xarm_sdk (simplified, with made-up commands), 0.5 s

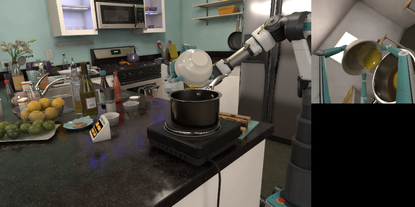R 676 -45 277, 27 95 16, 4 16 -99, 107, tips 0 -59 198, 50 31 199, -52 34 199. Base. Camera 1134 529 371, -45 -85 -28, -87 48 -5
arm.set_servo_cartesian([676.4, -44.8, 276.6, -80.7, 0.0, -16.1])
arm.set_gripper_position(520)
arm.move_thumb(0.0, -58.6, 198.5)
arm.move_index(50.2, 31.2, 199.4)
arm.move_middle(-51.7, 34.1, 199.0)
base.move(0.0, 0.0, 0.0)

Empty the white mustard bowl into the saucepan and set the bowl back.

arm.set_servo_cartesian([677.6, -41.1, 274.7, -89.6, 0.1, -16.2])
arm.set_gripper_position(448)
arm.move_thumb(0.0, -22.2, 193.9)
arm.move_index(2.9, 2.4, 189.3)
arm.move_middle(-3.0, 3.8, 189.0)
base.move(0.0, 0.1, 0.0)
